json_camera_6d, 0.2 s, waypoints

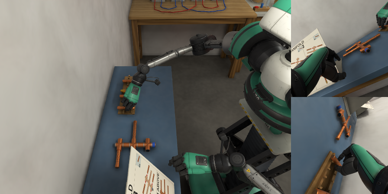R -97 55 1113, -48 61 63, -4 70 -71, 5, tips 15 31 125, 16 60 126, 6 43 74, -10 40 66, -21 39 59. L 124 269 815, -51 53 68, 86 39 33, 29, tips 15 -16 124, 15 -76 126, 6 -44 74, -10 -40 66, -21 -39 60. Base. Camera 837, -3 -72 -69
{"right": {"position": [-0.097, 0.055, 1.113], "rotation": [0.878, 0.364, 0.312, -0.040, 0.705, -0.709], "gripper": 0.005, "thumb": [0.015, 0.031, 0.125], "index": [0.016, 0.060, 0.126], "middle": [0.006, 0.043, 0.074], "ring": [-0.010, 0.040, 0.066], "little": [-0.021, 0.039, 0.059]}, "left": {"position": [0.124, 0.269, 0.815], "rotation": [0.094, -0.753, 0.651, 0.856, 0.395, 0.333], "gripper": 0.029, "thumb": [0.015, -0.016, 0.124], "index": [0.015, -0.076, 0.126], "middle": [0.006, -0.044, 0.074], "ring": [-0.010, -0.040, 0.066], "little": [-0.021, -0.039, 0.060]}, "base": [0.000, 0.000, 0.000]}

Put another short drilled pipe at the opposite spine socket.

{"right": {"position": [-0.097, 0.055, 1.113], "rotation": [0.878, 0.364, 0.312, -0.040, 0.705, -0.708], "gripper": 0.000, "thumb": [0.016, 0.039, 0.122], "index": [0.017, 0.051, 0.123], "middle": [0.006, 0.043, 0.072], "ring": [-0.010, 0.040, 0.064], "little": [-0.021, 0.039, 0.059]}, "left": {"position": [0.124, 0.269, 0.815], "rotation": [0.094, -0.753, 0.651, 0.856, 0.395, 0.333], "gripper": 0.028, "thumb": [0.015, -0.017, 0.124], "index": [0.015, -0.077, 0.126], "middle": [0.006, -0.044, 0.074], "ring": [-0.010, -0.040, 0.066], "little": [-0.021, -0.039, 0.060]}, "base": [0.000, 0.000, 0.000]}
